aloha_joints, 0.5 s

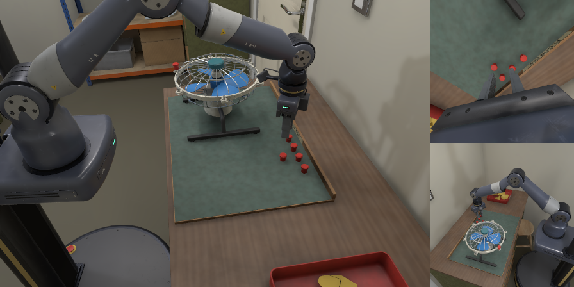R joints -7 62 52 0 66 30, 661 72 921, 0 0 -100, 39 92 0, 31. Torso joints 553. Base. Camera 474 -633 1465, -1 77 -64, 100 -2 -4
[-0.118, 1.080, 0.899, 0.002, 1.159, 0.515, 0.29, 0.553, 0.000, 0.000, 0.000]

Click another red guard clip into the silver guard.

[-0.066, 1.234, 0.721, 0.001, 1.179, 0.464, 0.29, 0.553, 0.000, 0.000, 0.000]
